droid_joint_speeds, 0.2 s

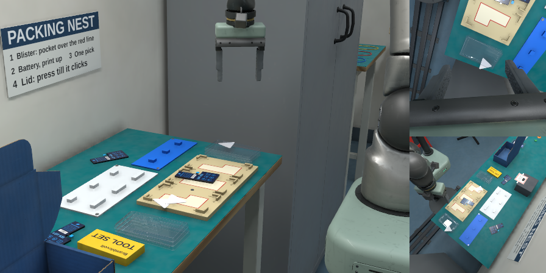R joints -100 -17 -107 112 -21 63 -117, 438 -132 228, 1 -4 -100, 88 48 -1, 80. Torso joints 467. Camera -36 1035 527, 41 -85 -34, -90 -44 1

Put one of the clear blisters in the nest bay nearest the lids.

[-0.85, 0.05, -0.38, 0.06, 0.12, -0.15, 1.67, 0.27, 0.004]
